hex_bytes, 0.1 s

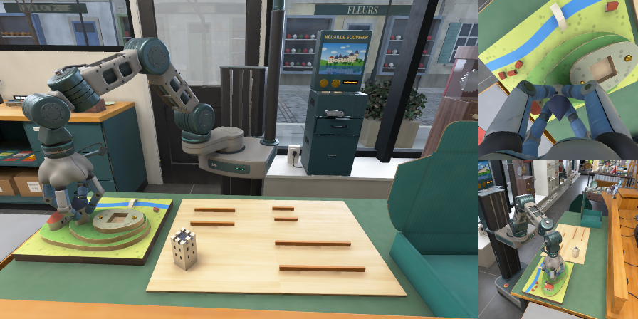R -418 383 514, 0 100 0, 22 0 -98, 25, tips 0 -20 157, 22 0 157, 0 23 157, -22 0 157. Base. Camera 476, 0 42 91, 100 -1 0

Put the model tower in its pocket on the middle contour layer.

800800800800800800F008007AE83D86680085A8008648517A7800859800800800
